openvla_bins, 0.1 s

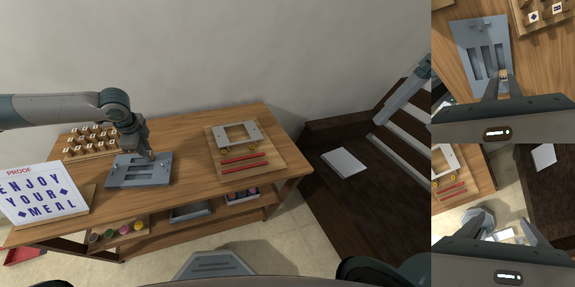R 450 -50 381, 0 65 76, 97 18 -15, 102. L -269 41 646, -1 55 83, -7 -83 55, 23. Base. Camera 583, 0 -65 -76

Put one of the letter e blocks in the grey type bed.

128 128 128 128 128 128 203 128 129 128 128 128 128 26 128 128 128
